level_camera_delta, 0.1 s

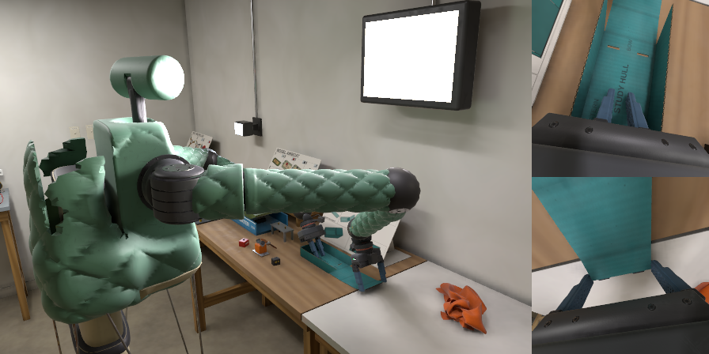R 365 806 1350, 19 93 -31, 86 0 52, 102. L 202 815 1617, 30 82 -49, -85 0 -52, 21. Base. Camera 832, -1 27 96, 100 4 0

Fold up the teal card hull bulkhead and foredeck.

R497494507492499495495 L499508499500500501501
